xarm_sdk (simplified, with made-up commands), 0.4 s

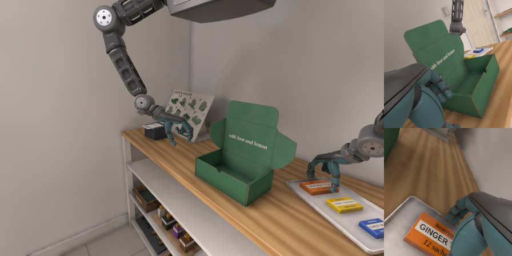R 246 -320 819, -1 0 -100, 49 87 0, 76, tips 15 2 124, 23 92 125, 6 93 125, -10 40 66. L -47 124 909, 11 -36 -93, -66 67 -34, 47, tips 15 -16 124, 23 -78 125, 6 -78 126, -10 -40 66. Base. Camera -508 -445 1185, 65 71 -29, 74 -67 3
right.set_servo_cartesian([246.2, -320.4, 819.5, -180.0, -0.5, 150.7])
right.set_gripper_position(670)
right.move_thumb(15.3, 1.6, 124.3)
right.move_index(23.4, 92.0, 125.4)
right.move_middle(6.4, 92.7, 125.4)
right.move_ring(-9.9, 40.5, 65.8)
left.set_servo_cartesian([-46.6, 123.7, 908.7, -159.8, -9.6, -138.7])
left.set_gripper_position(414)
left.move_thumb(14.8, -16.1, 124.2)
left.move_index(23.2, -77.8, 124.8)
left.move_middle(6.2, -77.9, 125.5)
left.move_ring(-10.0, -40.2, 66.2)
base.move(0.0, 0.0, 0.0)

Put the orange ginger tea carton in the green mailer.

right.set_servo_cartesian([246.3, -320.6, 814.1, -180.0, -0.5, 150.6])
right.set_gripper_position(675)
right.move_thumb(15.1, 1.2, 124.5)
right.move_index(23.5, 92.6, 125.0)
right.move_middle(6.5, 93.0, 125.8)
right.move_ring(-9.9, 40.5, 65.9)
left.set_servo_cartesian([-46.6, 123.8, 908.6, -159.8, -9.6, -138.7])
left.set_gripper_position(411)
left.move_thumb(14.9, -16.9, 123.7)
left.move_index(23.2, -77.1, 124.9)
left.move_middle(6.2, -78.5, 125.6)
left.move_ring(-10.0, -39.8, 66.1)
